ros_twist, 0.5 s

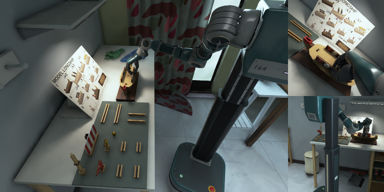R -129 -627 118, 4 5 -100, 44 -90 -3, 6, tips 17 39 123, 22 61 123, 4 59 121, -12 69 121, -27 72 109. Base. Camera 653 -196 695, -68 -30 -67, -41 91 1

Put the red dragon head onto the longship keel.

twist: {linear: {x: 0.125, y: 0.034, z: 0.073}, angular: {x: -0.01, y: 0.01, z: 0.00}}
gripper: {position: 0.022}
thumb: {thumb_x: -0.003, thumb_y: -0.019, thumb_z: 0.002}
index: {index_x: -0.002, index_y: 0.006, index_z: 0.004}
middle: {middle_x: 0.000, middle_y: 0.008, middle_z: 0.006}
ring: {ring_x: 0.000, ring_y: -0.005, ring_z: 0.000}
little: {little_x: 0.000, little_y: -0.006, little_z: 0.000}
cmd_vel: {linear: {x: 0.000, y: 0.000}, angular: {z: 0.000}}
